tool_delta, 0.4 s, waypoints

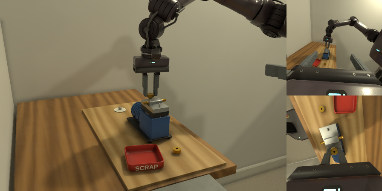R 27 280 847, 0 100 0, -98 0 -22, 23. L 276 100 464, -41 10 91, 91 -7 41, 110. Base. Camera 434, 0 33 95, 100 -1 0

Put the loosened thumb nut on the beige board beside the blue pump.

R499500498500500482494 L500499500 B500500500
